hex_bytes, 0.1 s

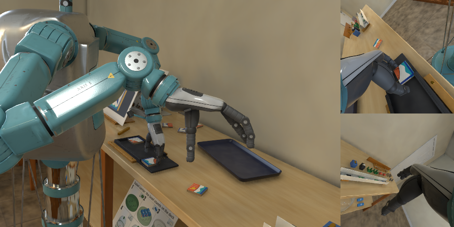R 111 239 568, 38 91 -19, 91 -40 -12, 96, tips 15 -12 123, 21 106 124, 4 106 125. L -35 537 1151, -14 97 19, -56 -24 79, 46, tips 15 -5 124, 15 -88 126, 6 -43 74. Base. Camera 572, 2 29 96, 100 -7 0

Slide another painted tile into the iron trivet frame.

80080080080080080000080080080080080080080080080081086781B800800800881800800800800800800800800800800800800
